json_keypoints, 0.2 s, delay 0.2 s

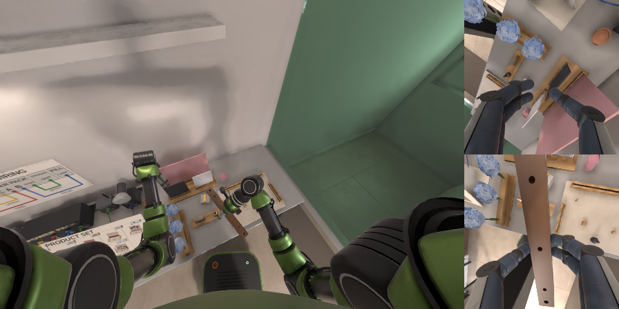R 333 8 1088, 8 23 -97, 63 -77 -13, 27, tips 0 -24 145, 12 21 146, -12 21 146. L 504 343 1074, -15 -18 -97, 64 73 -24, 24, tips 0 21 145, 12 -20 146, -12 -20 146. Base. Camera 107 -4 1831, 60 -4 -80, -6 -100 0
{"right": {"points": [323.5, -19.2, 1204.5, 318.2, 26.0, 1091.0, 348.0, -10.2, 1085.0], "thumb": [0.0, -23.8, 145.4], "index": [11.5, 20.6, 146.5], "middle": [-11.5, 20.6, 146.5]}, "left": {"points": [522.6, 364.4, 1191.0, 518.5, 358.9, 1069.1, 490.3, 326.6, 1079.5], "thumb": [0.0, 21.1, 145.3], "index": [11.5, -20.2, 146.4], "middle": [-11.5, -20.2, 146.4]}, "base": [0.0, 0.0, 0.000]}

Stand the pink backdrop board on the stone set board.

{"right": {"points": [323.5, -19.4, 1205.0, 322.9, 20.3, 1090.6, 343.5, -4.7, 1086.4], "thumb": [0.0, -10.3, 141.7], "index": [11.5, 8.1, 142.5], "middle": [-11.5, 8.1, 142.5]}, "left": {"points": [633.1, 319.8, 1190.2, 632.8, 319.1, 1068.1, 595.7, 295.7, 1076.5], "thumb": [0.0, 21.3, 145.4], "index": [11.5, -20.5, 146.5], "middle": [-11.5, -20.5, 146.5]}}
